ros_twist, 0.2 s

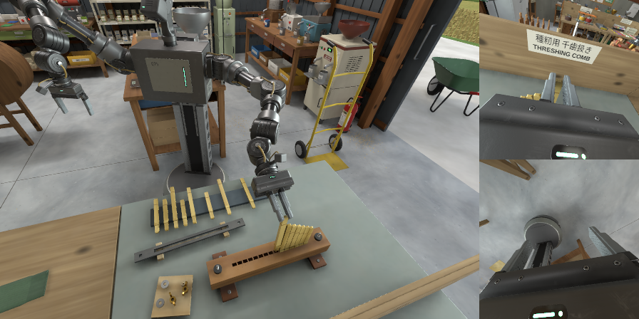R 409 -333 270, 0 0 -100, 0 -100 0, 110. L 844 543 269, 88 38 -29, 39 -92 -2, 15. Base. Camera 1182 439 769, -74 -5 -67, -9 100 3

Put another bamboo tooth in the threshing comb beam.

right_twist: {linear: {x: 0.000, y: 0.000, z: 0.000}, angular: {x: 0.00, y: 0.00, z: 0.00}}
right_gripper: {position: 0.110}
left_twist: {linear: {x: 0.004, y: 0.004, z: -0.002}, angular: {x: 0.00, y: 0.00, z: 0.00}}
left_gripper: {position: 0.000}
cmd_vel: {linear: {x: 0.000, y: 0.000}, angular: {z: 0.00}}
